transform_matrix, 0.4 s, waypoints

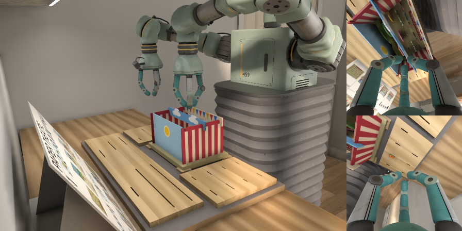R 417 -235 191, 0 1 -100, 1 -100 -1, 15, tips 0 -16 147, 13 8 147, -13 7 147. L 419 31 198, 0 0 -100, -100 0 0, 15, tips 0 16 147, 13 -7 147, -13 -7 147. Base. Camera 878 736 408, -47 -83 -28, -86 50 -4
right matrix: 1.000 0.012 0.001 0.417 0.012 -1.000 0.005 -0.235 0.001 -0.005 -1.000 0.191; gripper: 0.015; thumb: 0.000 -0.016 0.147; index: 0.013 0.008 0.147; middle: -0.013 0.007 0.147
left matrix: 0.002 -1.000 0.002 0.419 -1.000 -0.002 -0.003 0.031 0.003 -0.002 -1.000 0.198; gripper: 0.015; thumb: 0.000 0.016 0.147; index: 0.013 -0.007 0.147; middle: -0.013 -0.007 0.147
base: 0.000 0.000 0.000

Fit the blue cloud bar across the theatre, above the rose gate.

right matrix: 1.000 0.012 0.001 0.417 0.012 -1.000 0.003 -0.234 0.001 -0.003 -1.000 0.191; thumb: 0.000 -0.015 0.147; index: 0.014 0.008 0.147; middle: -0.014 0.007 0.147
left matrix: 0.002 -1.000 0.001 0.414 -1.000 -0.002 -0.001 0.131 0.001 -0.001 -1.000 0.222; middle: -0.014 -0.007 0.147
